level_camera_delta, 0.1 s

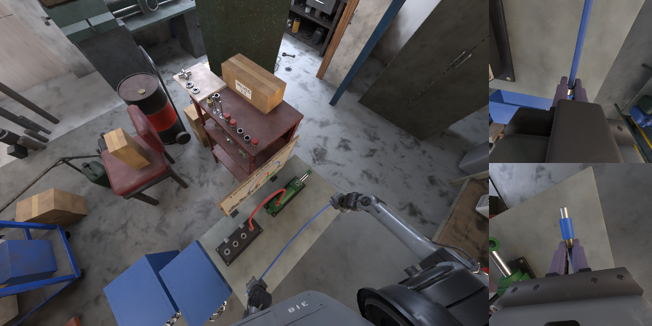R 517 959 198, 6 98 19, 52 13 -84, 14. L 54 960 -195, -2 100 2, 68 3 -73, 14. Base. Camera 1027, 0 90 43, 100 0 0

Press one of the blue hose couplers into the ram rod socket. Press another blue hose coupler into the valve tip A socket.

R497474502502511515486 L499475503511497493486 B500500500
